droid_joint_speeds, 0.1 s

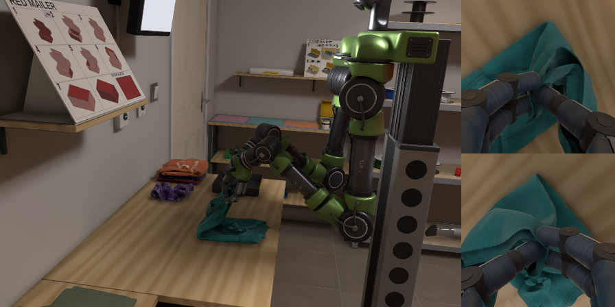R joints -33 1 129 5 -76 156, 471 17 150, 33 0 -94, -57 -80 -20, 0, tips 0 -4 141, 12 7 144, -12 8 144. L joints -12 -10 139 12 -73 156, 468 127 150, 33 0 -94, 78 -56 27, 0, tips 0 4 145, 12 -7 146, -12 -7 146. Torso joints 572. Base. Camera 254 1455 678, 15 -95 -27, -98 -17 4

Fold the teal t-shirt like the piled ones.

[-0.18, -0.38, 0.13, -0.05, 0.34, -0.04, 1.00, 0.000, 0.000, 0.000, 0.000, 0.000, 0.000, 0.000, 0.000, 0.000, -0.10, -0.48, 0.13, -0.01, 0.44, -0.11, 1.00, 0.000, 0.000, 0.000, 0.000, 0.000, 0.000, 0.000, 0.000, 0.000, 0.000, 0.000, 0.000, 0.00]
